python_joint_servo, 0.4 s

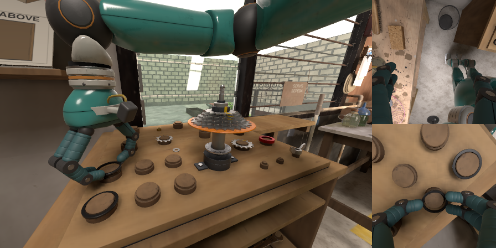R joints 105 43 -77 108 87 -85 -37, 433 -27 31, 0 0 -100, -56 83 0, 34, tips 0 -26 129, 12 25 130, -12 26 131. L joints 59 137 -7 111 -39 102 -64, 301 367 361, 0 0 -100, 0 -100 0, 126, tips 0 75 145, 12 -74 147, -12 -74 147. Torso joints 404. Base. Head -30 16. Camera 180 -47 179, 83 -48 -27, -50 -87 0
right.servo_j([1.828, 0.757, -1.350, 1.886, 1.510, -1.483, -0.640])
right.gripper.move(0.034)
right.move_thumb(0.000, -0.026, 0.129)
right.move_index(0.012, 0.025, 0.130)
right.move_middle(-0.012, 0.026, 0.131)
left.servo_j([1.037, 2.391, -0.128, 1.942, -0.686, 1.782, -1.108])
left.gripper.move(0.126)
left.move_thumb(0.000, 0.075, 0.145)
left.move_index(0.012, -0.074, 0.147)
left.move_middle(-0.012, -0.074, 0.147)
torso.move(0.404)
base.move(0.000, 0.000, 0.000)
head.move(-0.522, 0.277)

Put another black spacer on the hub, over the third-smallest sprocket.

right.servo_j([1.848, 0.765, -1.330, 1.890, 1.539, -1.504, -0.639])
right.gripper.move(0.020)
right.move_thumb(0.000, -0.024, 0.129)
right.move_index(0.012, 0.023, 0.129)
right.move_middle(-0.012, 0.024, 0.130)
